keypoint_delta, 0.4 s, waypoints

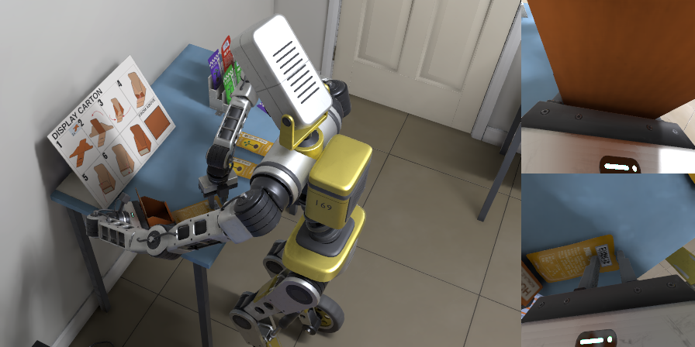R -106 1585 1252, -4 100 -2, 89 5 45, 32. L -261 1558 1179, 88 27 39, 40 0 -91, 83. Base. Camera 2363, 1 76 66, 100 -2 0

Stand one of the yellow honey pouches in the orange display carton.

R500504500528501514471498486 L500500500498500505502500495
